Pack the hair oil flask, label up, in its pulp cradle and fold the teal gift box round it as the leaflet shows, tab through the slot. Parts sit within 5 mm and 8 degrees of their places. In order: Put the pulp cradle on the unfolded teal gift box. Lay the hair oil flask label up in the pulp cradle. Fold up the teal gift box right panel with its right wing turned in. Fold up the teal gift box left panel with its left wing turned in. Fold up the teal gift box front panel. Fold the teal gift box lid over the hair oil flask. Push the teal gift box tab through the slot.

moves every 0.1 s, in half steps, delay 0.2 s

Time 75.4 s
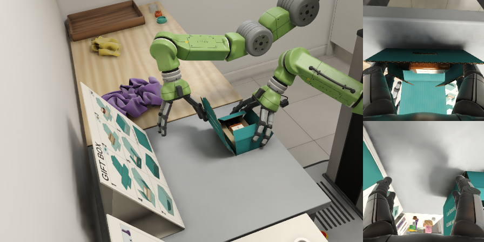C539 R481675458511594467591504542126t519426647i518574647m482574646r482426647e546630505 L532685459439577479532500405126t519581643i518424645m482431648r482577643e632655429

R523480461510494504500 L484500496
R525480456511498503500 L492500497500502500500
R530476454510500504500m500502501
R537472455506500503500 Lt499485506r500487504
R539474465503500500500m500502500 L500500500
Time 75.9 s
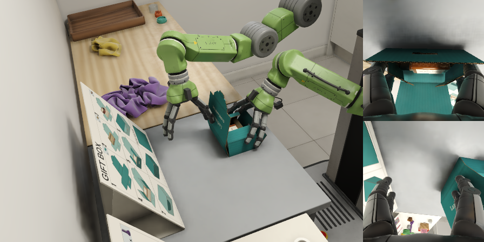C539 R488670447507597476588505547126t519426647i518574647m482573647r482426647e549628498 L527685458439577481531500405126t519581642i518424645m482431648r482577643e629655430

R536476479
R531480489
R526484495m500501499
R520488497
R514490500m500501499
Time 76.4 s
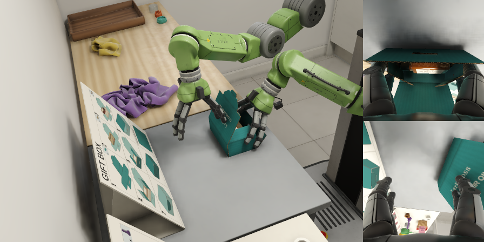C539 R495665442507597477588505547126t519426647i518574647m482574647r482426647e553628496 L527685457439577481531500405126t518581643i518424645m482431648r482577643e629655430

R507494501
Rm500502499
Rm500502499
hold
Rm500502499 Lt500489504i500515505m500513503r500490503
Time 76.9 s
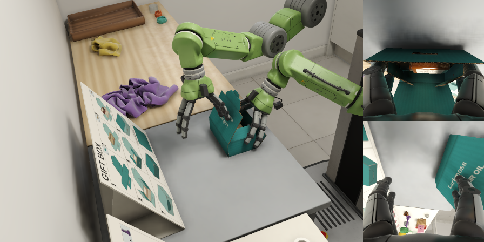C539 R498663442507597477588504547126t519426647i518574647m482574647r482426647e554628496 L527685457439577481531500405126t518581643i518424645m482431648r482577643e629655430

R500498500 L500502500t500496501i500505502m500504501r500497501
R497496500m500502499 Lt500501500i500499500m500499500r500501500
Lt500501499i500499499m500499500r500501500
R500498500 Lt500502499i500499499m500498500r500502500
Lt500502498i500498498r500502500
Lt500504497i500494496m500493497r500505499
Lt500505497i500489493m500487493r500508496
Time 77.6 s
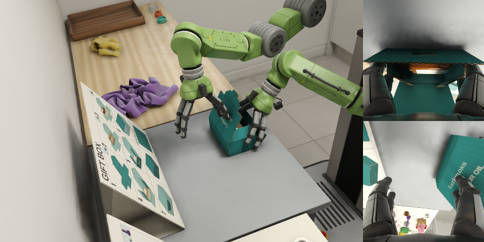C539 R497663441508597477588504547126t519426647i518574647m482575646r482426647e553627495 L527685457439577481531500405126t519583641i518422644m482428647r482579642e629655430

Rm500500499 Lt500501499i500492495m500486491
Rm500500499 Lt500499501i500496498m500489492
Rm500500501 Lt500497502i500501501m500497498r500501499
Rm500500501 Li500503503m500501501r500498501
Lt500498501i500503502r500497501
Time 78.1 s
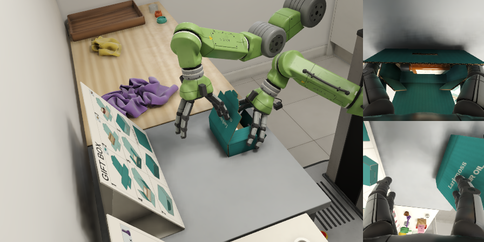C539 R497663441508597477588504547126t519426647i518574647m482574646r482426647e553627495 L527685457439577480531500405126t519587639i518412638m482413638r482588638e629655430

R506502503 Lt500498501
R511506506 Lt500498501r500498501
R511508506501502501500 Lt500498501
R510506504 Li500502501m500502501
R511508503500500500500
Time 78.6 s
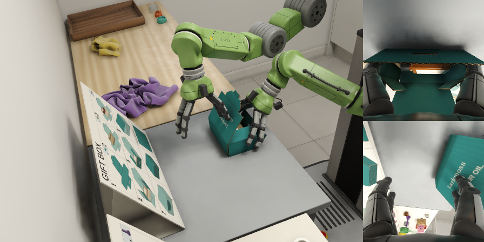C539 R498663442508597477588504547126t519426647i518574647m482573647r482426647e554628496 L527685457439577481531500405126t519586640i518414639m482414639r482585639e629655430

R510508502
R507506501i500502499 Lm500502501
Li500502501m500502501
hold
Ri500502499
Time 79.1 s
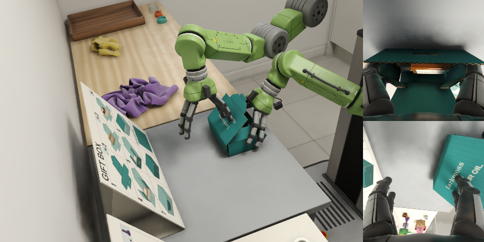C539 R500665443508597478588504547126t519426647i518573647m482574647r482426647e556629497 L527685457439577480531500405126t519585640i518415640m482415640r482585640e629655430

Li500502501
R504502501i500502499
R508504503 L503500500
R513506504 L503500497
R513508504i500503499 Lt499499501
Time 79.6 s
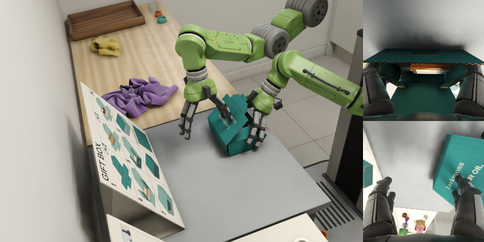C539 R500665443508597478588504547126t519426647i518573647m482574647r482426647e556630497 L527685457439577480531500405126t519585640i518415640m482415640r482585640e629655430

R511508503
R508508503 Lm500499500
Ri500503499 Lt501500500
R504502501
Li500501502
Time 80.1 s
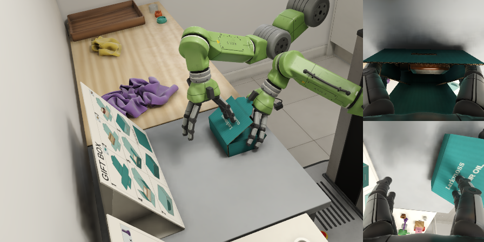C539 R502667443507597478588504547126t519426647i518574647m482574647r482426647e558631498 L527685457439577480531500405126t518584641i518415640m482416640r482585640e629655430

Ri500502499
hold
L504496501t500502499i500501500m500499499r500502499
L520482506500500497500t500508494i500494495m500493495r500508495
L539468512501500493500i500493493m500493494
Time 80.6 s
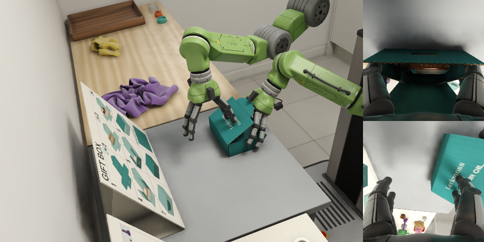C539 R502668443508597478588504547126t519426647i518574646m482574647r482426647e558632498 L527685457439577481531500405126t519585640i518414641m482415640r482585640e629655430

R504502501 L554460518503498492500i500493494
R506504503i500501500 L562458520503498492500r500502498
R510508504 L570466523503498489500m500499499
R510512504 L576478523503500489500
R511514503i500499500 L573484523503500489500
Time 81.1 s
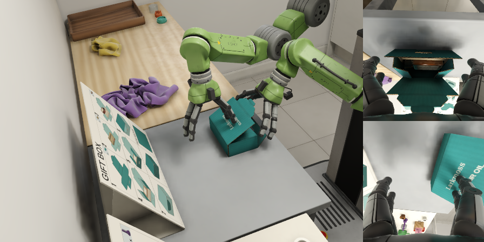C539 R503668443508597478588504547126t519426647i518575646m482574647r482426647e559632498 L537678460443580482531500405126t519592635i518408635m482408635r482592635e631653428

R508514503 L563488519502500490500
Ri500498501 L539492512
R503502500
Ri500498501 L504500501501498499500
hold
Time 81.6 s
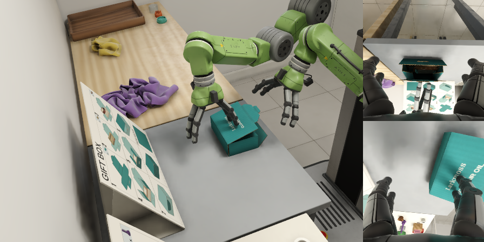C539 R504671444508597478588504547126t519426647i518576646m482574647r482426647e560634499 L554674465449584483531500405126t519593634i518408634m482408634r482592635e634651425

Ri500497501
R501500501 Lt500496503i500503503m500503503r500498502
R504506504499504501500 Lt500490507i500509507m500509507r500492506
R507514507499506501500i500497501 L500500500t500487509i500512509m500512509r500489508
R508514506 L499500499500502497500t500488508i500513509m500514509r500486509
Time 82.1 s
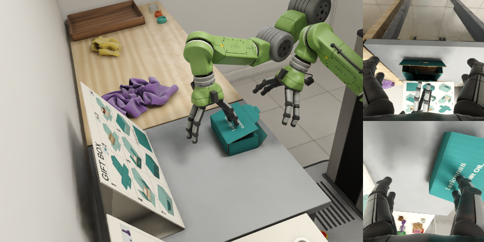C539 R505671444507597478588504547126t519426647i518575646m482574647r482426647e561634499 L554674465450585483532500405126t519591636i518409635m482409636r482591636e634651425

R506512503 Lt500490506i500514507m500514507r500486507
R504510501 L500500500t500491503i500515504m500514504r500486504
R504508501 L500502500501500499500t500492502i500514502m500513502r500488502
R504508501 Lt500494501i500511501m500511501r500490501
R504510501 L500500500i500511500m500512500r500488500
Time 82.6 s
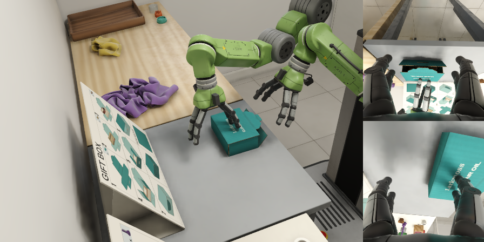C539 R506674445507597477589504545126t519426647i518573647m482574647r482426647e562636500 L553674465451586484531500405126t519573646i518430647m482430647r482571646e634651425

L500500500499502499500t500495500i500511500m500511500r500488500
L499500499500502497500t500492500i500511500m500511500r500488500
L499500499t500490500i500511500m500511500r500487501
R503508503 Lt500490500i500511500m500511500r500487501
L500502500501500499500t500491500i500511500m500511500r500488500
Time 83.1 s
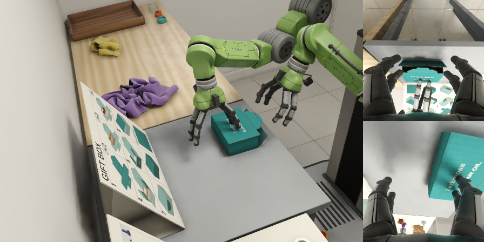C539 R506675445508597478589503545126t519426647i518574646m482574647r482426647e562636500 L553675465452587485530500405100t519563647i518447647m482447647r482554646e634651425

Lt500491500i500511500m500511500r500489500
L500500500500500497500t500491500i500512500m500512500r500489500
L500500500t500490500i500512500m500512500r500488500
L499500499t500490500i500512500m500512500r500488500
L499502499500502500500t500490500i500512500m500512500r500487500
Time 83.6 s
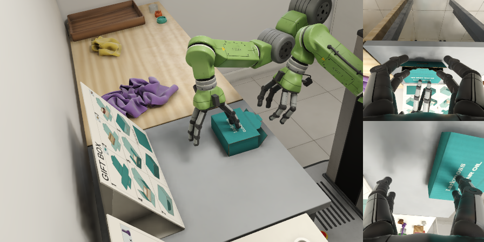C539 R506675445508597478590503544126t519426647i518574646m482574647r482426647e562636500 L553675464454587485530500405069t519548647i518463647m482463647r482537647e634651426

L500500500501502499500t500489500i500513500m500513500r500487500
Ri500497502 L500500500t500488500i500513500m500513500r500487500
L500500500500500497500t500487499i500511499m500508499r500494499
L500502500t500487499i500506499m500506499r500494499
Lt500487500i500504500m500504500
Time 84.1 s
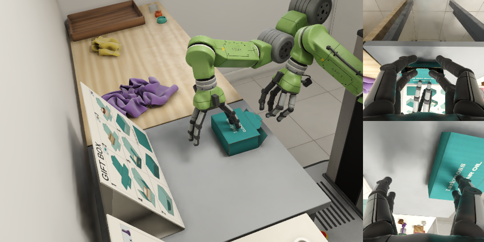C539 R506675445508597478590503544126t519426647i518574646m482574647r482426647e562636500 L552675464455588486529500404034t519531647i518481647m482481647r482518647e634651426

Lt500491500i500501500m500501500r500499500
Lt500495498i500511497m500510497r500490497
Lt500498500i500501500m500501500r500499500
L497498500t500497499i500503499m500504499r500497499
Ri500496501 L486500497t500491497i500508496m500509496r500492496
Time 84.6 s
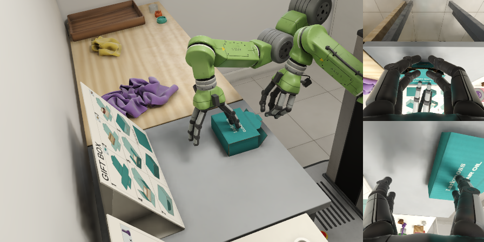C539 R506675445508597478590503544126t519426647i518574647m482574647r482426647e562636500 L552676464455588486529500404009t519516646i518491645m482490645r482510645e634651426

L475504494t500498500i500497501m500498501r500502501
L480514497t500499499i500502499m500503499r500497499
L493524499t500504503i500493503m500493503r500506503
Ri500496501 L503528500t500502502
L504524501
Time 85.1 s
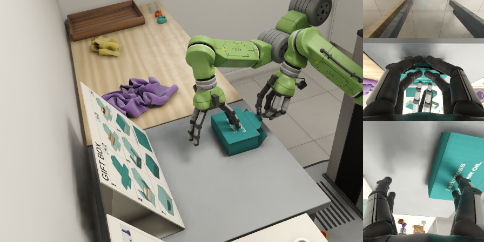C539 R506675445508597478590503544126t519426647i518574646m482574647r482426647e562636500 L548678463455588486529500404004t519512645i518491645m482491645r482509645e632651428

L504520501m500496501
L503516503
Ri500496502 L500514500i500499500m500497501r500502501
L496514499
L492512497
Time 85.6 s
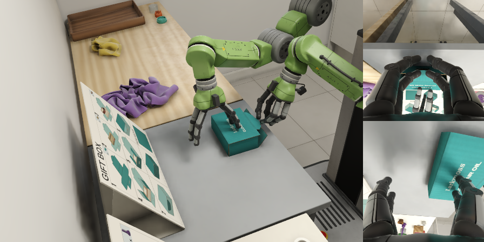C539 R506675445508597478590503544126t519426647i518574646m482574647r482426647e562636500 L549683463455588486529500404010t519514647i518487647m482488646r482513646e634653427

L489508497r500502501
L489504497
Ri500496502 L490500498m500498501r500501500
L490498498
L489498497
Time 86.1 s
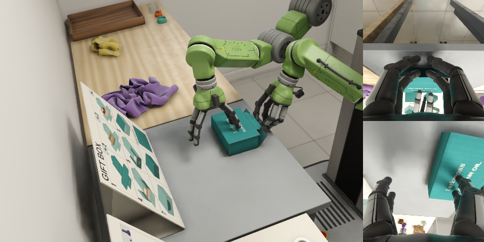C539 R506675445508597478590503544126t519426647i518574646m482574647r482426647e562636500 L547685463455588486529500404011t519514647i518487647m482486647r482514647e633653427

L489498497
L490498498
Ri500500501 L500496500
Ri500501500 L511496503
L521490507
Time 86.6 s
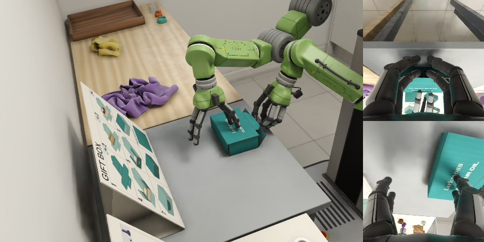C539 R506674445508597478589503545126t519426647i518571648m482574647r482426647e562636500 L546685462455588486529500404011t519514647i518487647m482486647r482514647e633653428

L528480509m500499500
Ri500500499 L528466509r500499500
R506508503i500499500 L524458507m500501500
L513470504
Lm500502500
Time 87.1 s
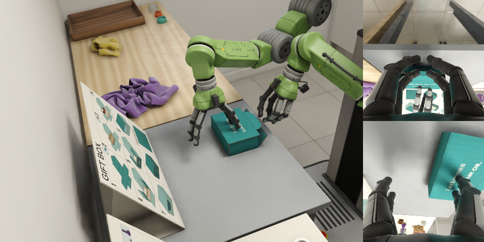C539 R506675445508597478589503545126t519426647i518574646m482574647r482426647e562636500 L551680464455588486529500404011t519514647i518487647m482485647r482514647e634652426

Lm500501499
hold
L497498500500500497500
L484490496504500482500
L469484491510500465500
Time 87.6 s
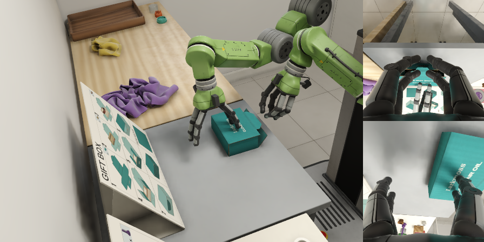C539 R506675445508597478590503544126t519426647i518575646m482574647r482426647e562636500 L552677464456589486529500404011t519514647i518486647m482487646r482513647e633651426

Ri500497502 L459480490515500455500
L456480490515500455500
L455488488512500463500
R504504504497502503500i500497501 L456500487507502473500
R503490514493506501500 L470514490
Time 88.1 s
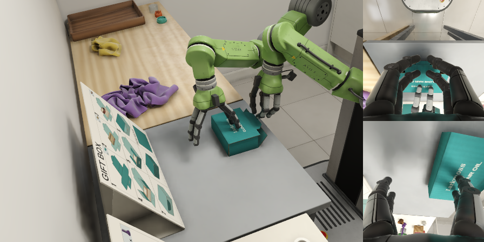C539 R506675445508597478590503544126t519426647i518575647m482574647r482426647e562636500 L544674462486599496529500404011t519514647i518486647m482486646r482513647e619645435

R501474530489510500500 L487520496501500496500
R498478561487514498500 L500514500
R495494589489514497500i500501500 Lr500501500
R490508605490512496500i500502499 Lm500500501
R495508603487512496500 L501506501r500501501
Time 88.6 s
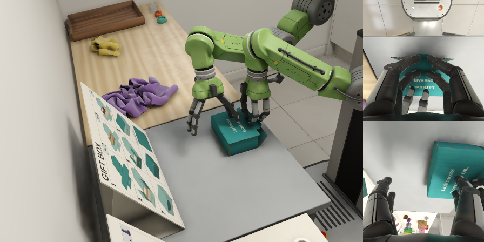C539 R505672456507595470593504535126t519426647i518572647m482574647r482426647e565639508 L539676460495600499529500404011t519514647i518486647m482487646r482513646e609642437

R520506586487510498500 Lr500501501
R553504566487506501500
R572500542487502504500 Lm500498501
R570498523489500506500
R545498509 Lm500497501
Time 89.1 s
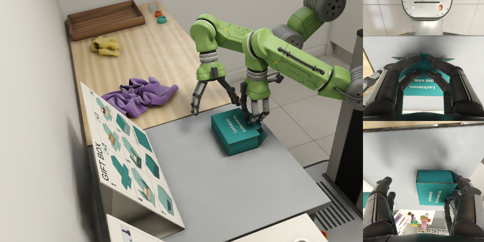C539 R511673476505591459596508528126t519426647i518574647m482574647r482426647e575643518 L538676460495600499529500404011t519514647i518486647m482488646r482514646e609642437

R518500502
Lr500501501
Lm500497501
hold
hold
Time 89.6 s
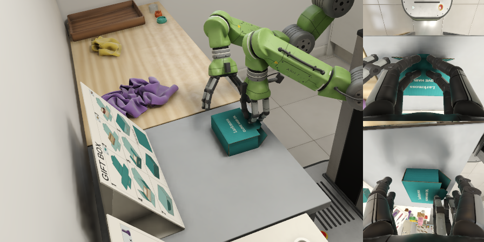C539 R518673478503590456595511528126t519426647i518574647m482574647r482426647e586646521 L538676460495600499529500404011t519514647i518486647m482488646r482513646e609642437

Rt500498499i500502499m500502499r500498499 Lm500496501
Rt500491495i500509496m500509496r500491496
Rt500481488i500519489m500519489r500481489 Lm500496502r500502502
Rt500477483i500524484m500524484r500476484
Rt500481484i500520485m500521485r500480485
Rt500490490
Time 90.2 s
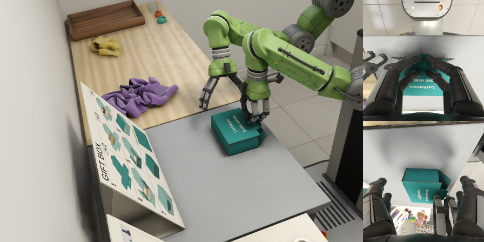C539 R518673478503590456595510528126t519413639i518586641m482586641r482414641e585646521 L538676460495600499529500404011t519514647i518486647m482487646r482513646e609642437

Rt500496496
hold
Lr500503501
R501510499t500507506i500494503m500493504r500507504 Lm500496501
R501526499t500512510m500487508r500512507
R501540496i500494503m500487508r500507504
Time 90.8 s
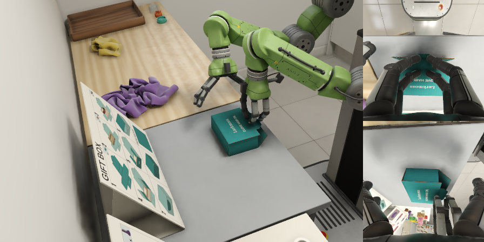C539 R518673478503590456595510528126t519399627i518599631m482602628r482400630e586646521 L538676460495600499529500404011t519514647i518486647m482487647r482513647e609642437

R503548494t500505504i500494504m500495503r500505503
R504546496499500501500t500503502m500496503r500503502
R503538497t500503501i500494503m500494503r500506503
R500524500t500501501i500499501m500498502r500501501 Lr500503501
R500510500t500502501i500496502m500495502r500504502
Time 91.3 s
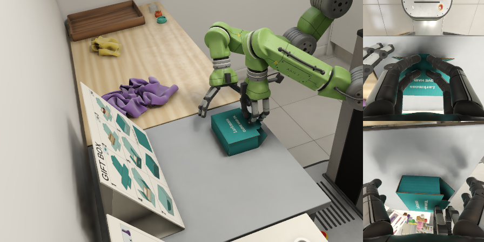C539 R519683477504590456595510528126t519411637i518589636m482590636r482410636e588649522 L538676460495600499529500404011t519514647i518486647m482487646r482513646e609642437

Rt500506503i500490505m500490505r500510505
Rt499500500i500500501m500499501r500501500 Lr500504502
Rt500502501i500497502m500496502r500503502
Rt500501501i500502500m500502500r500498500 L506506500
Rt500508506i500494505m500494504r500505505 L506504500
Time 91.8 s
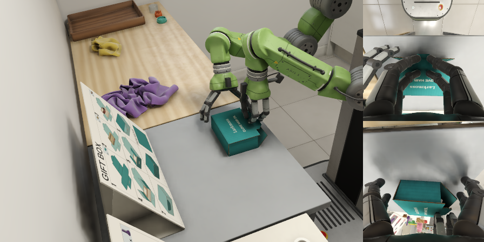C539 R518686476503589455595511528126t519416639i518582641m482581641r482419641e589650522 L538676460495600499529500404011t519514647i518486647m482487646r482513646e609642437

R499500499t500508506i500491506m500492505r500508505 L508504500500500497500m500496502
R497500497t500510506i500489506m500490505r500510506e497502500 L508502500e504490499
R496498499t500509503i500486503m500502499r500512503e493500499 L510502502500500497500e506490497
R496498499t500508502i500487502r500510502e496502499 Le504490499
R493500499t500505500i500489500r500511500e493498499 L507502501500500497500e503498500
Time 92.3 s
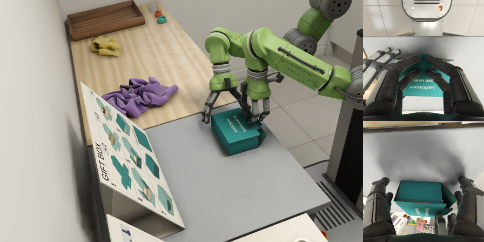C539 R518686476503589455595511528126t519425646i518576646m482577645r482425645e588650522 L539676460496600499529500404011t519514647i518486647m482485647r482515647e610640437

R493502496t500504500i500488500r500512500 L508500500m500499500r500501500
R494502497t500504500i500488501r500511500 L508500500500500497500
R496500499t500509500i500493501m500501500r500505500 L507500501
R496500499t500508500i500494501r500499500 L506498503501500499500m500501500r500499499
Rt500507499 L504498501r500498499
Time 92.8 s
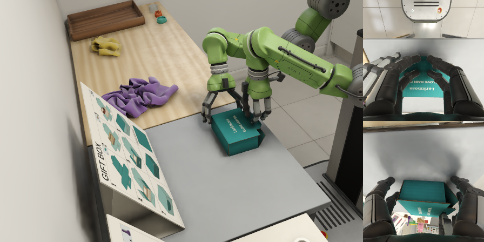C539 R516686476504590456595510528110t519435647i518560646m482582642r482441646e586650521 L540676461498600499529500404011t519514647i518486647m482484647r482516648e610639437

Rt500502500i500498501m500496502r500502501
Rt500496501i500493501m500491504r500509501 Lm500502499
Rt500497502i500490501m500488505r500512501 Lr500499500
Rt500500501i500489501m500489504r500512501 Lm500502499
Rt500505501i500489501m500488505r500514501
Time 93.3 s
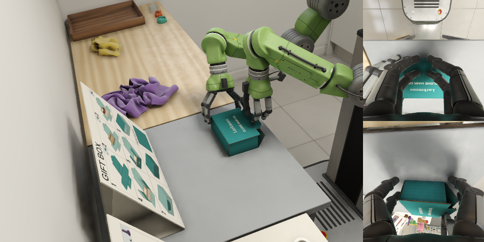C539 R515686476503590456595510528101t519441647i518558647m482582642r482442647e585650521 L541675461498600499529500404011t519514647i518486647m482485647r482514647e610639437

Rt500508500i500489500m500488505r500516500 Lm500501500
Rt500508500i500488500m500487505r500517500
Rt500508499i500489499m500487504r500517499
Rt500507500i500490499m500486504r500518499 Lr500498499
Rt500504499i500495499m500489503r500516499
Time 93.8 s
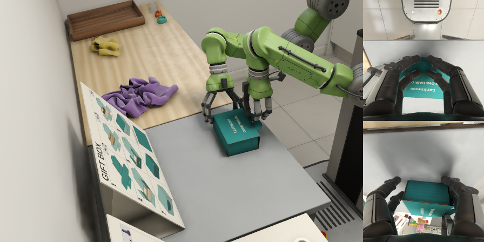C539 R515686476503589455595511528077t519448648i518540647m482567649r482451647e586650521 L541676461499600499529500404011t519514647i518486647m482487647r482515647e610639437

Rt500494499i500519500m500488497r500492500 Lr500497499
Rm500487496r500491499
Rm500487495r500491499
Ri500511499m500490496 Lr500499500
Ri500509499m500493498 Lm500499500r500501500
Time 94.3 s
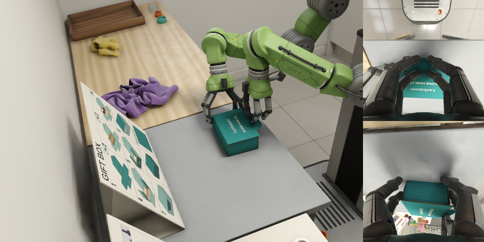C539 R515686476503589455595511528082t519448647i518545647m482560647r482444647e586650521 L541675461498600499529500404011t519514647i518486647m482487647r482513646e610639437

Ri500509499m500494500r500503501
Ri500508499m500495501r500505501
Rm500496502r500506501
Rr500507501
Ri500503500m500496503r500508501
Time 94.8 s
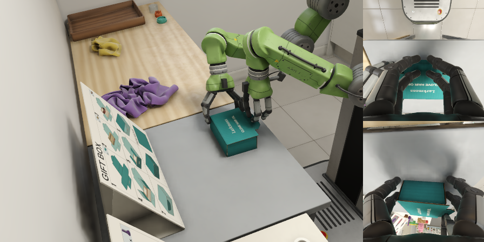C539 R515686476503590456595510528095t519446647i518557646m482554644r482439646e586650521 L541675461498600499529500404011t519514647i518486647m482487646r482513646e610639437

Rr500509501
Ri500501500r500510501
Ri500500501m500495502r500510501
Ri500499501r500511501
R501500499i500498501r500511501 L504500499
Rr500511501 L509502497500502497500
Ri500497500m500493501r500511501 L516504499501504496500
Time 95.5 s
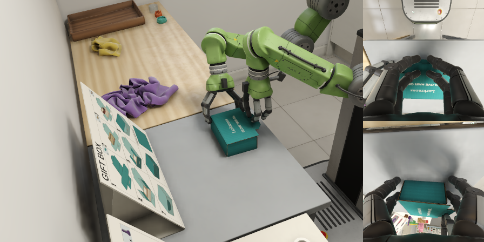C539 R515686476504589456595510528097t519445647i518559646m482556647r482442646e585650521 L541675461498600499529500404011t519514647i518486647m482487646r482514646e610639437

Ri500496500r500512501 L520508500
Rm500492501 L521512502
Ri500496501 L513514502
Rm500491501r500513502 L506514500m500499501
Ri500499500 L500516500
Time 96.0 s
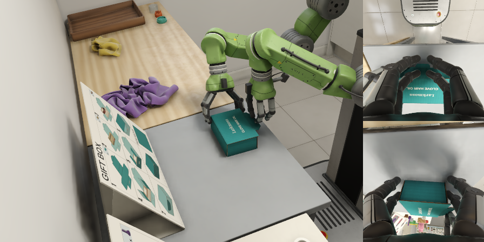C539 R515686476504589455595510528095t519445647i518556646m482557647r482443646e585650521 L544677461500600500527500404011t519514647i518486647m482487646r482513646e613640436

L499516499
Rm500490501r500514501 L497516497r500500501
L494514497
Rr500515501 L494512497
Rm500489500 L494510497m500498501
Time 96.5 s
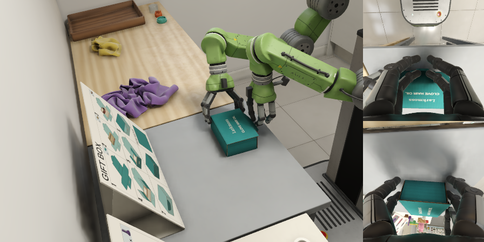C539 R515686476503589455595510528093t519445647i518555647m482557647r482443647e585650521 L544680461500600500527500404011t519514647i518486647m482487646r482513646e613642436

Ri500501500 L494508497
Rr500516500 L493506499
Rm500489501 L494504497
Rm500488501 L497502497
Rr500517501 L499496499
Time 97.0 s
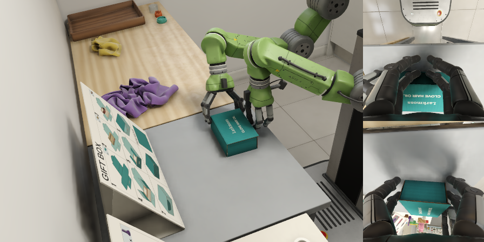C539 R515686476503589455595510528094t519445647i518555647m482557646r482443647e585650521 L542683460500600500527500404011t519514647i518486647m482487647r482513647e612643436

Rm500487501 L500492500r500501499
L500490500
L501488499
Rm500486501r500518501 L501486499m500499500r500501500
L500488500
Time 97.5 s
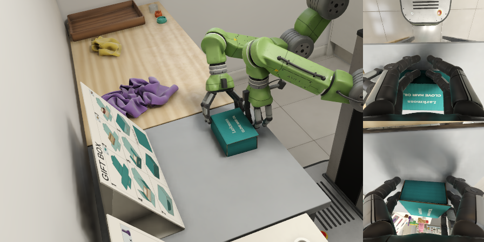C539 R515686475503590456595510528094t519445647i518555646m482557646r482443646e585650521 L541682460500600500527500404011t519514647i518486647m482486647r482513646e611643437

L500492500
Rm500485501r500519500
Rr500519501
Lr500500501
Rr500520501
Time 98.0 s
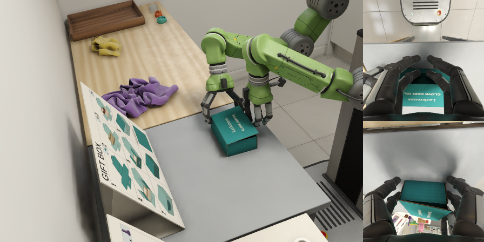C539 R515686475503590456596510528094t519445647i518555646m482557646r482443646e585650521 L541680460500600500527500404011t519514647i518486647m482486647r482514646e611642437

Rm500484502 L500500497m500500499
L500500497500502500500
L497500497
Rm500483501r500521500 Le503492500
L499504499499500504500
L499506499497500508500m500500501
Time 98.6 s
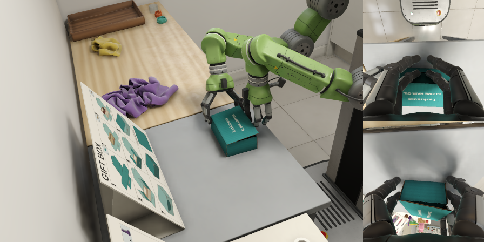C539 R515686476503589456596510528094t519445647i518555646m482557647r482443646e585650521 L541680460501600500526500404011t519514647i518486647m482486646r482513647e610642437

Rm500482501 L500508500497500511500r500501500
Rr500522501 L501508499497500511500
L501510499497500511500
Ri500500501 L501512499497500514500m500501500
Rr500523501 L501512499497500514500
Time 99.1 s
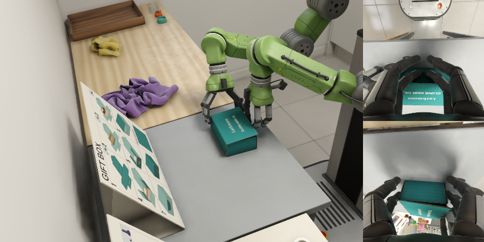C539 R515686476503589455596510528094t519445647i518555647m482556647r482443646e585650521 L540682460492600497526500404011t519514647i518486647m482486647r482514647e614645436

Rm500481500r500523500 L503510500497500514500
Rr500524500 L500508500497500511500
L499506499498500510500
hold
Ri500500499 L499502499
